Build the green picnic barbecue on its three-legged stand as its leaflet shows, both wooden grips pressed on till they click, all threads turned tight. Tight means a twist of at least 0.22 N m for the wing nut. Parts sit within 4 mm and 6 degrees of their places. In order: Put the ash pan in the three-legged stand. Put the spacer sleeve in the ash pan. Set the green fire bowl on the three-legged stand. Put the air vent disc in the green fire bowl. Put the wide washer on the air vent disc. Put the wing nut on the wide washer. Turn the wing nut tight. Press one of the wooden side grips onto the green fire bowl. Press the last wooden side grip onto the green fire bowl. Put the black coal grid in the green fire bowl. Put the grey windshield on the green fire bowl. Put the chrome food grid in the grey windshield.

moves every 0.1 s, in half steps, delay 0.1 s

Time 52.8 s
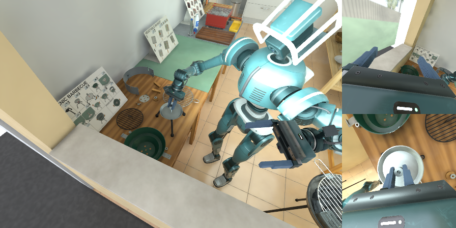C552 R501698416475592469422500563021e546680494 L558603304400507496496499600110e688603305

R500524500
R500530502e516514503
R500528502
R500526500
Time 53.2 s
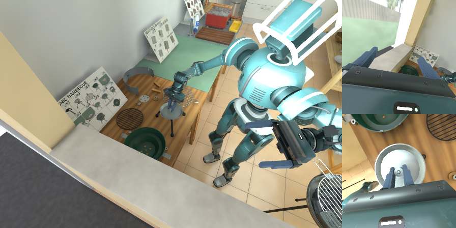C552 R501703417475592469422500563021e548681494 L558603304400507496496499600110e688603305

R500524500
R500514500
R500506500500500500513
hold
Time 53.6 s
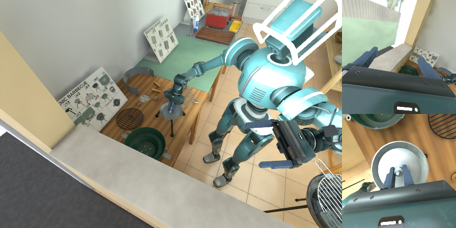C552 R501707417475592469422500563021e550683495 L558603304400507496496499600110e688603305

hold
hold
hold
hold
R506478504500498502500
